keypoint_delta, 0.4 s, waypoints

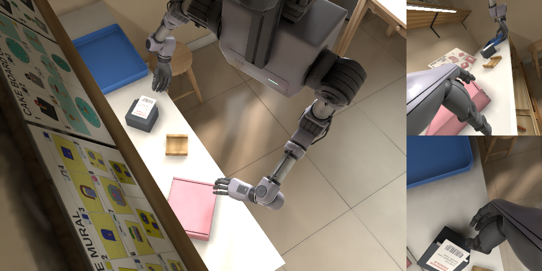R -201 1488 1121, -32 40 -86, 15 91 38, 26, tips 15 27 124, 22 68 125, 5 67 125, -13 67 122, -33 68 109. L 144 1473 594, -32 93 19, 83 37 -41, 96, tips 15 12 123, 26 -104 125, 5 -106 125, -16 -106 122, -40 -102 103. Base. Camera 1566, 2 87 50, 100 -2 0

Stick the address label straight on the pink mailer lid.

R477501438498504502497496499t500500500i500500500m500500501r500500500l500500500 L501500500t500500500i500498500m500501500r500500500l500500501 B500500500
